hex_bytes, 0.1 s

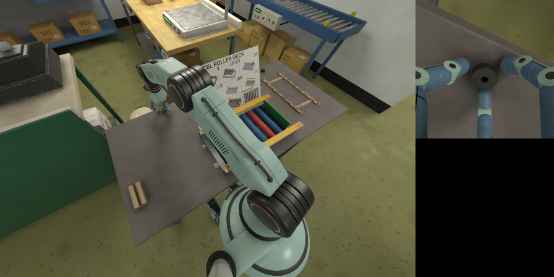R -264 630 561, 0 100 0, 90 0 44, 41, tips 0 -29 147, 25 14 147, -25 15 147. Base. Head -31 60. Camera 645, 0 87 50, 100 0 0

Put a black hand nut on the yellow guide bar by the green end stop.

800800800800800800C6E800800800800800800800800800800800800800800
